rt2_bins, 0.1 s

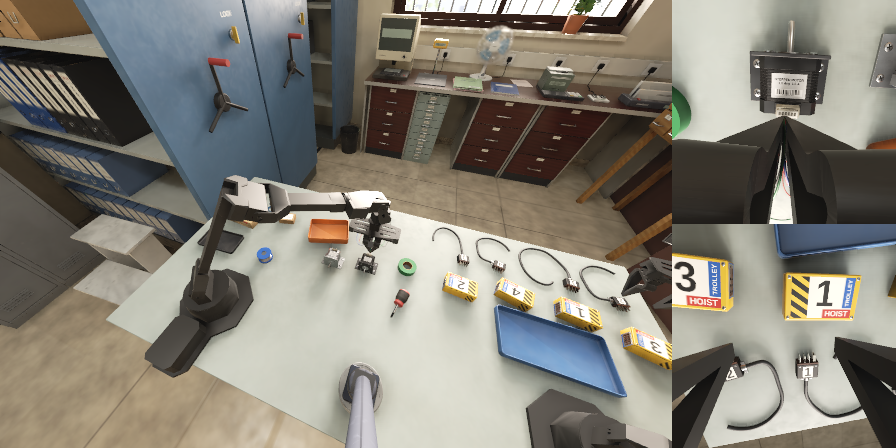R 403 -595 139, 1 10 -99, 7 99 10, 66. L 364 73 72, 0 -1 -100, 1 100 -1, 0. Camera -86 28 668, 63 24 -74, 35 -94 0

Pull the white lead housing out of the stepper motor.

0 128 128 128 128 128 128 0 127 129 128 129 129 128 255
